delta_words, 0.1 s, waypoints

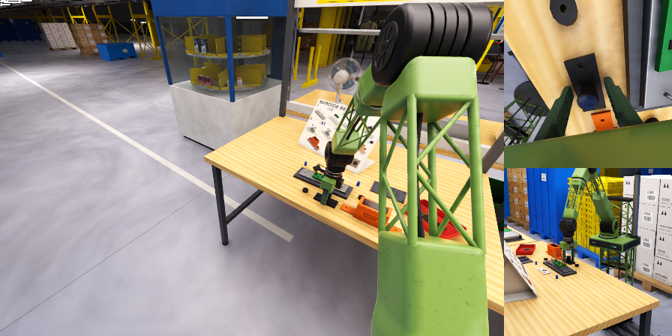R 329 657 681, 0 100 0, 62 0 78, 54. Base. Camera 666, 0 58 82, 100 0 0

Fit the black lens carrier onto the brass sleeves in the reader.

R down 4 near 1 cw 1 close 15 B500500500
